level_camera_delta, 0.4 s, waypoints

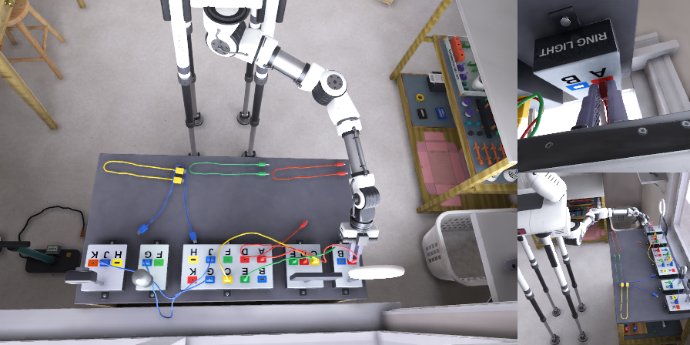R 431 1134 193, 2 74 -67, 100 -1 2, 12. Base. Camera 1980, 9 92 39, 99 -10 0

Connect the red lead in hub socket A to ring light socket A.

R500500500500500500515 B500500500
